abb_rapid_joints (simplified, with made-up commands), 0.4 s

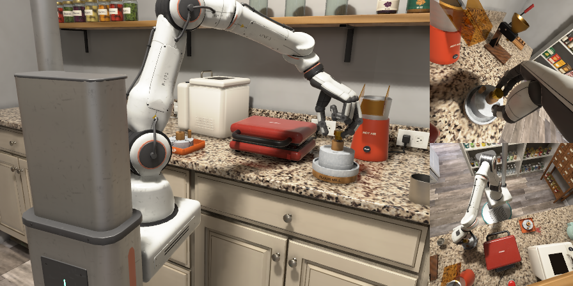R joints 37 11 97 -53 61 53, 495 -444 160, 1 -1 -100, 2 -100 1, 40, tips 22 37 177, 35 103 179, 9 95 177, -14 57 94, -31 56 84. Torso joints 494. Base. Camera -655 -477 425, 89 35 -28, 37 -93 1
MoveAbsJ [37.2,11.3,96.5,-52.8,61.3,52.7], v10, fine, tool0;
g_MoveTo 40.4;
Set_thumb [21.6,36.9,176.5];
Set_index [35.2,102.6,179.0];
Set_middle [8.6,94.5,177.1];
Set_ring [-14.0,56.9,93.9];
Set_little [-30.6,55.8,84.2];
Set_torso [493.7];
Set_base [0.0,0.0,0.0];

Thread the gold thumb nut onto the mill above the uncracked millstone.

MoveAbsJ [40.2,13.9,93.1,-51.1,60.7,49.4], v80, fine, tool0;
g_MoveTo 35.7;
Set_thumb [21.7,36.6,176.5];
Set_index [32.7,91.8,177.2];
Set_middle [8.6,95.5,177.4];
Set_ring [-14.1,57.1,93.3];
Set_little [-29.8,55.9,83.7];
Set_base [-0.1,0.0,0.0];
